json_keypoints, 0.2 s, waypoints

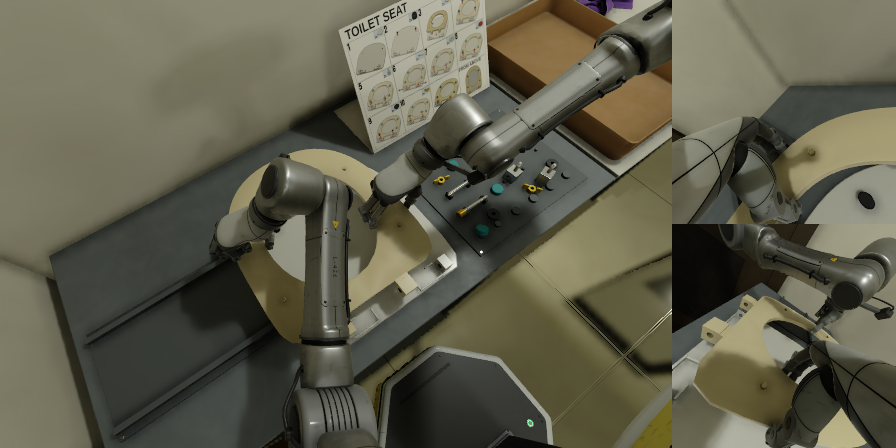R 534 -43 75, 1 4 -100, 18 98 4, 70, tips 12 8 134, 26 95 136, 7 94 135, -11 47 60. L 635 243 89, 2 5 -100, -37 -93 -5, 61, tips 12 -11 134, 26 -89 136, 7 -86 136, -11 -47 60. Base. Camera 295 226 711, 40 -22 -89, -56 -83 -4
{"right": {"points": [532.6, -48.5, 194.6, 526.1, -87.8, 72.7, 542.6, 1.0, 76.7], "thumb": [11.6, 7.9, 134.0], "index": [25.6, 95.5, 135.7], "middle": [6.9, 93.5, 135.4], "ring": [-10.7, 46.9, 60.3]}, "left": {"points": [632.7, 237.5, 208.8, 619.5, 205.6, 87.0, 649.6, 280.5, 90.9], "thumb": [12.0, -10.6, 134.2], "index": [25.7, -89.4, 135.6], "middle": [6.8, -85.9, 135.6], "ring": [-10.7, -47.1, 59.9]}, "base": [0.0, 0.0, 0.000]}

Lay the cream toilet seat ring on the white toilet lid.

{"right": {"points": [532.5, -92.5, 193.7, 527.0, -124.6, 72.2, 540.4, -50.4, 75.4], "thumb": [11.6, 34.9, 131.0], "index": [25.3, 82.8, 135.6], "middle": [6.6, 79.1, 133.1], "ring": [-10.7, 46.2, 60.4]}, "left": {"points": [633.2, 192.9, 210.1, 622.1, 167.6, 88.8, 646.9, 228.5, 91.6], "thumb": [12.0, -37.7, 130.2], "index": [24.5, -75.6, 134.4], "middle": [6.5, -71.9, 132.3], "ring": [-10.7, -47.2, 59.9]}}
